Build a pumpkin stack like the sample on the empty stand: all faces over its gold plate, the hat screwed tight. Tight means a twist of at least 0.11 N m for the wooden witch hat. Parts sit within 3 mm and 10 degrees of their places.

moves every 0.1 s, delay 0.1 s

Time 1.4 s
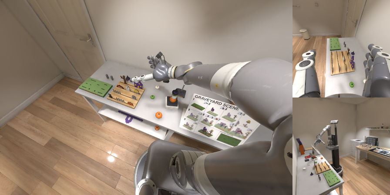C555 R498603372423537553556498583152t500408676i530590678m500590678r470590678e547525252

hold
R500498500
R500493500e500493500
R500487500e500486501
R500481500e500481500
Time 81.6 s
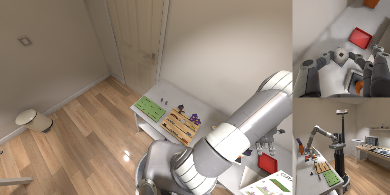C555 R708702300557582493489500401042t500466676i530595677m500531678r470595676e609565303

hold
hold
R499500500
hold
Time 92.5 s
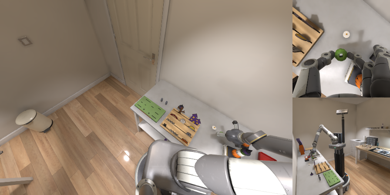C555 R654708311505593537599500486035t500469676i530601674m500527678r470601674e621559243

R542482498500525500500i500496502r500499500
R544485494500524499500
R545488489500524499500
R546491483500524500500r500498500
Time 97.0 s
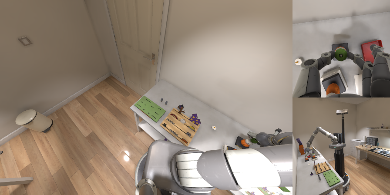C555 R708710300530593523562500422035t500469676i530595677m500527678r470594676e629570259

R500504500
R500503500
hold
R500501500
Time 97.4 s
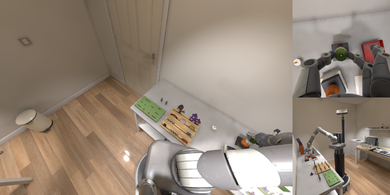C555 R708711300530593523562500422035t500469676i530595677m500527678r470594676e630571259

R500501500
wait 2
Rt500511497m500483496
Rt500496503i500498500m500502503r500499500
Rt500467507i500497501m500532506r500497501
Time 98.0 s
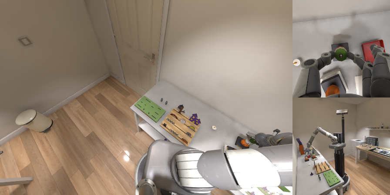C555 R708712300530593523562500422035t500469676i530595677m500527678r470594676e630571259

Rt500448503i500497501m500548503r500497501
Rt500447498i500498501m500556497r500497501
Rm500534496
Rt500479494m500521495r500499501
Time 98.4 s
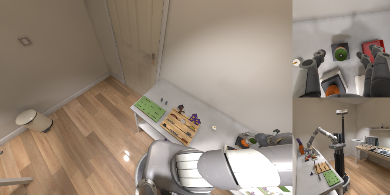C555 R708712300530593523562500422118t500429682i530592677m500570683r470592677e630571259

hold
hold
R497490498t500505499i500491500m500493499r500490500
R493479497t500511499i500487500m500489499r500487500
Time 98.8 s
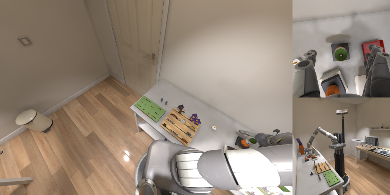C555 R708712300530593523562500422152t500409676i530591678m500590679r470591678e630571259

R485471501500499501500t500511500i500488500m500489500r500488500
R476469508499498502500t500509500i500489500m500490500r500489500
R467476520498497502500t500507500i500488500m500488500r500488500
R458485531497497503500t500507500i500488500m500489500r500488500
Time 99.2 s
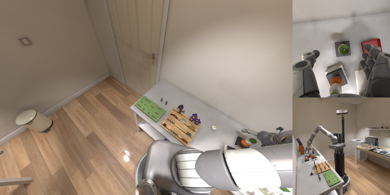C555 R702701301529593523563500422134t500420676i530577678m500577678r470577678e623561259

R455493537497496504500t500506500i500489500m500489500r500489500
R455497538497496504500t500507499i500488500m500489500r500488500
R456500538497495504500t500507499i500488500m500489500r500488500e482490529
R456501539497495503500t500508499i500488500m500489500r500488500e483493529
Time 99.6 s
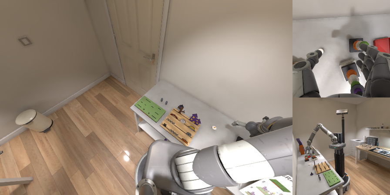C555 R683696315523595521567500426113t500428677i530563678m500563678r470562678e613553271

R456504540497495503500t500509500i500488500m500489500r500488500
R457506540496494504500t500510500i500488500m500488500r500488500
R457507539496494504500t500511500i500495500m500488500r500495500
R458508539496495504500t500511500i500495500m500495500r500495500
